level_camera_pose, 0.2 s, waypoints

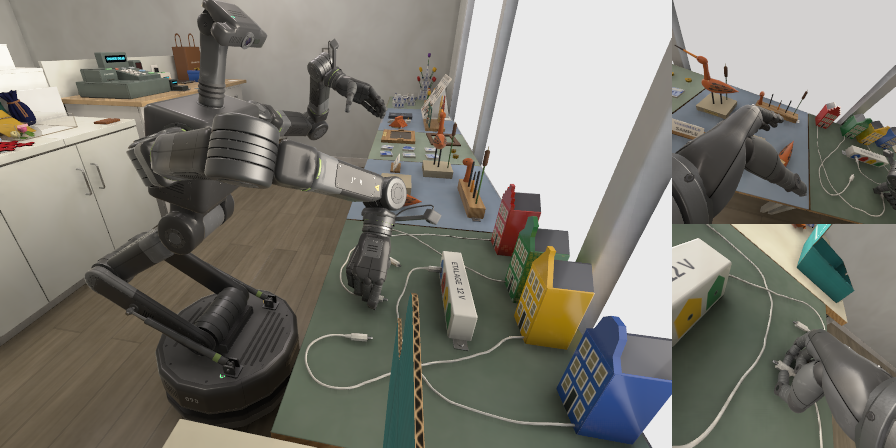R 81 461 515, 0 100 -1, -31 -1 -95, 0, tips 18 37 105, 19 57 107, 6 44 64, -10 41 58, -21 40 52. L 93 173 1050, 19 59 -79, -96 -5 -26, 96, tips 15 12 123, 21 -106 124, 4 -106 125, -13 -107 122, -28 -104 102. Base. Camera 456, 0 48 88, 100 -1 0
R520615379500600499469499405000t500500500i500500500m500500500r500500500l500500500 L523543513519559421404495474096t500500500i500500500m500500500r500500500l500500500 B500500500

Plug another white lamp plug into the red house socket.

R521613379502600508470508405000t504523485i505477484m500501498r499501499 L523543512519559421404495474096
